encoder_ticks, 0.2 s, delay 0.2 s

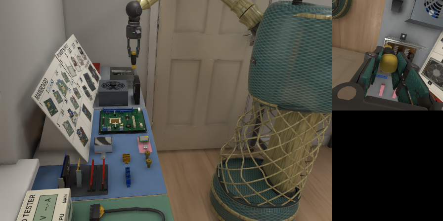R joints 130 28 34 93 -50 -61 -55, 809 -211 205, -1 1 -100, 100 2 -1, 29. Torso joints 581. Base. Camera 807 1333 638, -12 -88 -45, -99 10 7
3529,2365,2440,3102,1474,1352,1421,29,581,0,0,2048

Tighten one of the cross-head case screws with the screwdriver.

3578,2286,2326,3108,1593,1421,1953,1,581,0,0,2048
